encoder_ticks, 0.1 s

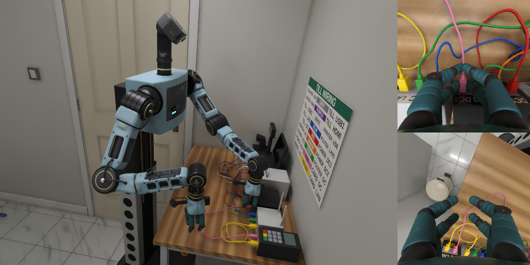R joints -13 33 -4 123 32 -103 -104, 334 -292 104, 1 0 -100, -57 82 0, 19, tips 19 -17 131, 19 17 131, -19 18 131, -19 -17 131. L joints 43 -15 -40 40 20 -85 -41, 495 -26 49, -5 -1 -100, -22 97 0, 0, tips 19 4 131, 19 -6 132, -19 -13 130, -19 11 130. Torso joints 871. Base. Camera 564 -946 798, -31 86 -41, 93 36 6
1902,2426,2001,3449,2411,878,870,19,19,-17,131,19,17,131,-19,18,131,-19,-17,131,2540,1879,1595,2499,2272,1085,1585,0,19,4,131,19,-6,132,-19,-13,130,-19,11,130,871,0,0,2048

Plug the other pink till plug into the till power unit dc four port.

1902,2426,2001,3448,2411,878,870,19,19,-17,131,19,17,131,-19,17,131,-19,-18,131,2527,1888,1592,2531,2268,1072,1592,13,19,18,131,19,-17,131,-19,-17,131,-19,18,131,871,0,0,2048
